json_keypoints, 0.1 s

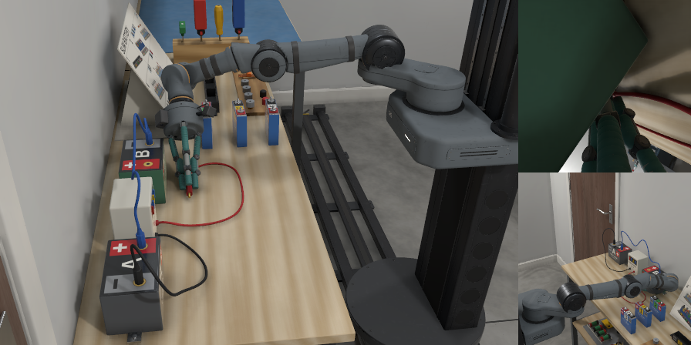R 687 96 21, -3 83 -56, 2 -56 -83, 19. Base. Camera 670 1262 777, -11 -84 -53, -99 13 1
{"arm": {"points": [690.1, -3.5, 88.2, 686.3, 106.7, 37.0, 686.9, 85.0, 5.0]}, "base": [0.0, 0.0, 0.000]}

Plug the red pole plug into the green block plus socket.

{"arm": {"points": [691.9, -0.9, 101.9, 686.6, 101.7, 39.0, 687.5, 89.9, 22.9]}, "base": [0.0, 0.1, 0.000]}
